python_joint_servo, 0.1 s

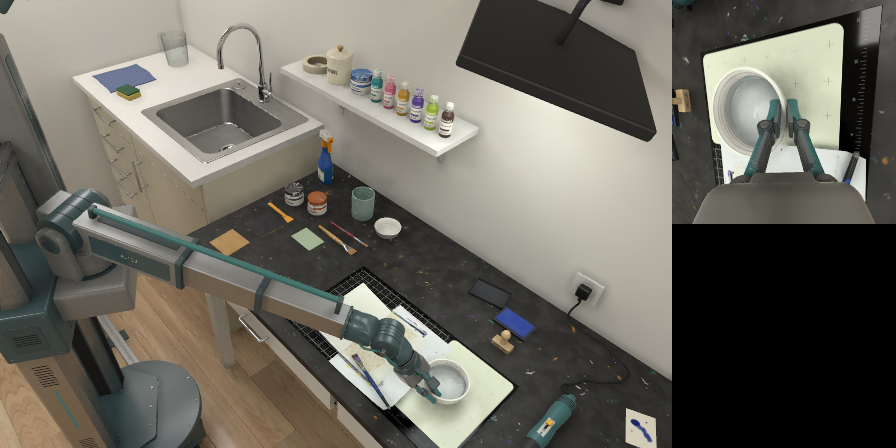R joints 31 81 180 184 3 -46 -146, 860 -483 62, 50 -27 -82, -82 -45 -35, 8. Torso joints 650. Base. Camera 442 -1090 1222, 19 73 -66, 97 -24 2
arm.servo_j([0.545, 1.410, 0.180, 0.184, 0.046, -0.805, -2.549])
arm.gripper.move(0.008)
torso.move(0.650)
base.move(0.000, 0.000, 0.000)

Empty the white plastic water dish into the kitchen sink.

arm.servo_j([0.546, 1.429, 0.179, 0.183, 0.048, -0.821, -2.549])
arm.gripper.move(0.000)
